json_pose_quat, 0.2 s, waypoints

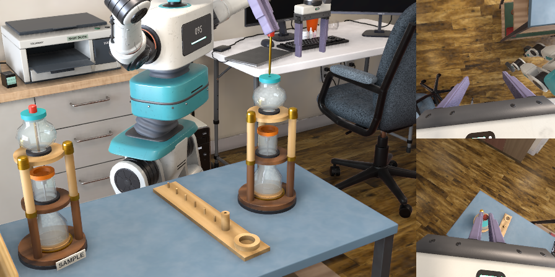R 476 -263 475, 49 -8 -87, -17 -99 0, 16. L 400 381 258, 0 1 -100, -54 -84 0, 100. Base. Camera 950 -1609 779, -40 83 -39, 90 43 -2
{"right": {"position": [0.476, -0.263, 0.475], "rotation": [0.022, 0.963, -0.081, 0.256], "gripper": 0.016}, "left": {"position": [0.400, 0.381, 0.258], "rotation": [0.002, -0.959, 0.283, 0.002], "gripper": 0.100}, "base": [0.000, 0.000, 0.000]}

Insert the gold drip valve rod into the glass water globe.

{"right": {"position": [0.476, -0.262, 0.470], "gripper": 0.008}, "left": {"position": [0.401, 0.381, 0.258]}}
